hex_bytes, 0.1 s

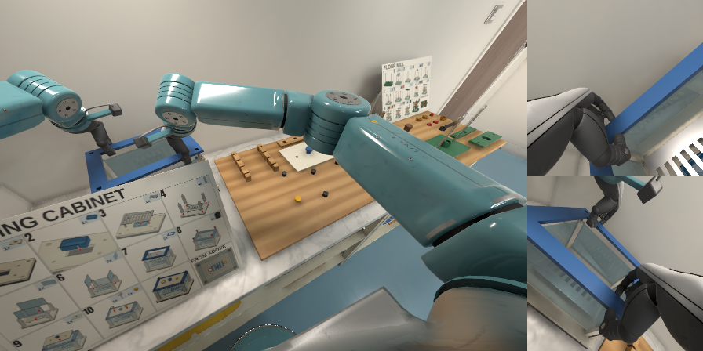R -231 327 388, 0 100 1, -63 -1 77, 14, tips 18 26 107, 18 67 108, 6 44 63. L -455 326 424, 0 100 2, 64 1 -77, 15, tips 17 -26 107, 17 -66 108, 6 -45 63. Base. Head -22 46. Camera 506, 0 72 70, 100 0 0

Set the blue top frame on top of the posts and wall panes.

7FC805819800800800FF88008008008008008008008008007F47FA814800800800FFF800800800800800800800800800800800800800800
